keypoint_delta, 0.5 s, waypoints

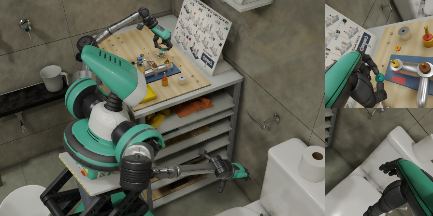R 234 1242 929, 0 100 0, 78 0 63, 96, tips 15 -12 123, 21 106 124, 4 106 125, -13 107 122, -28 104 102. L -34 1097 1690, 0 100 0, -94 0 34, 8, tips 18 -31 107, 18 -62 108, 7 -45 63, -10 -43 56, -22 -42 51. Base. Camera 2045, -2 67 75, 100 4 0

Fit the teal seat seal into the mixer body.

R500500500 L522502453511501502490500497t501497498i501505498m500500500r500500501l500500500 B500500500
